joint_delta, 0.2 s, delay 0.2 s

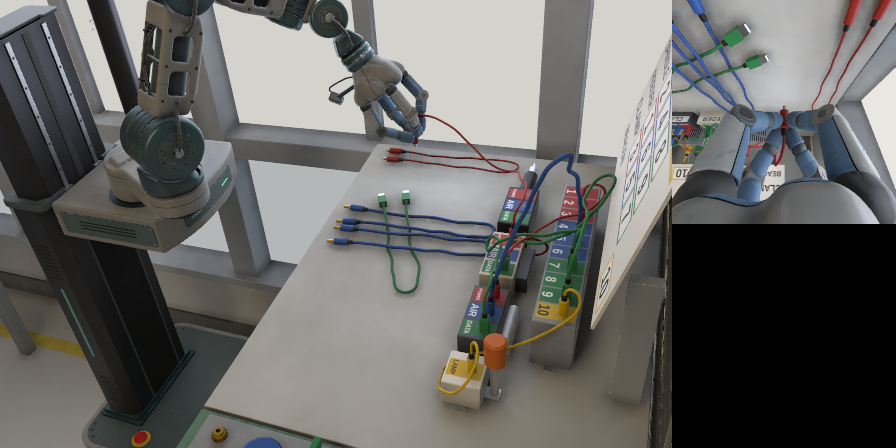R joints 30 -90 15 110 36 30 -10, 564 197 991, 58 -1 -82, 58 71 40, 7, tips 0 -15 156, 16 0 156, 0 10 153, -10 0 154. Torso joints 578. Base. Camera 938 -900 1634, -37 72 -59, 92 38 -12

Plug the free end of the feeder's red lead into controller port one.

R546608585340442510367493t500525484i463500472m500470477r530500476 T502 B500500500
